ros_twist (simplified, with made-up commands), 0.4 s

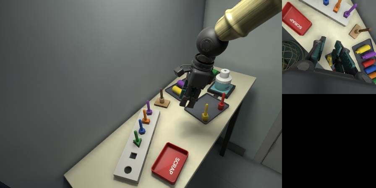R 760 -278 959, 22 14 -97, 52 -85 0, 30. Camera 551 170 1397, 55 -55 -63, -77 -63 -13

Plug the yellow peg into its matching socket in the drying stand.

twist: {linear: {x: -0.081, y: -0.139, z: -0.011}, angular: {x: 0.02, y: 0.00, z: 0.07}}
gripper: {position: 0.030}
